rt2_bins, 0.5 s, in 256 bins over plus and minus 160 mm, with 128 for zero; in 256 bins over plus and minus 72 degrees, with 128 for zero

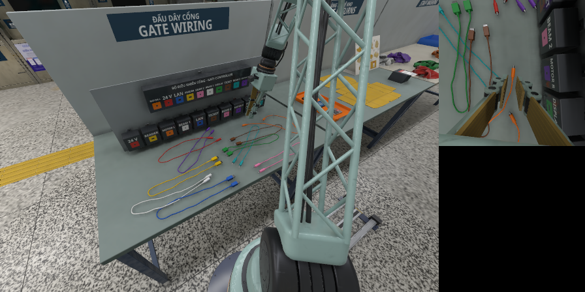R 686 -387 88, 4 19 -98, 98 -20 0, 21. Base. Head -29 44. Camera 51 170 631, 62 -35 -70, -48 -88 0

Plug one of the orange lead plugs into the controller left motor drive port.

0 132 144 128 127 128 131 224 128 128 128 128 128
